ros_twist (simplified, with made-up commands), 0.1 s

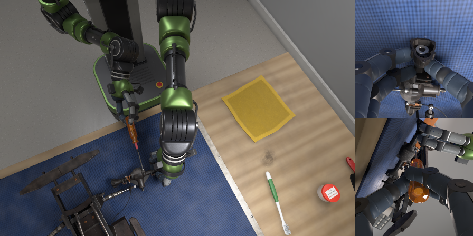R 579 -155 47, 98 -14 -10, 17 60 78, 1, tips 0 -10 144, 12 -1 144, -12 17 145. L 745 -137 28, -15 -28 -95, 98 -14 -12, 9, tips 0 20 144, 12 -9 145, -12 -4 145. Camera 847 -165 722, -30 21 -93, 44 90 6

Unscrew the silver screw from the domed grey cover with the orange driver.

right_twist: {linear: {x: -0.003, y: -0.004, z: -0.001}, angular: {x: -2.19, y: 0.33, z: 0.24}}
right_gripper: {position: 0.000}
right_thumb: {thumb_x: 0.000, thumb_y: 0.000, thumb_z: 0.000}
right_index: {index_x: 0.000, index_y: 0.000, index_z: 0.000}
right_middle: {middle_x: 0.000, middle_y: 0.000, middle_z: 0.000}
left_twist: {linear: {x: 0.000, y: 0.000, z: 0.000}, angular: {x: 0.00, y: 0.00, z: 0.00}}
left_gripper: {position: 0.000}
left_thumb: {thumb_x: 0.000, thumb_y: 0.000, thumb_z: 0.000}
left_index: {index_x: 0.000, index_y: 0.000, index_z: 0.000}
left_middle: {middle_x: 0.000, middle_y: 0.000, middle_z: 0.000}
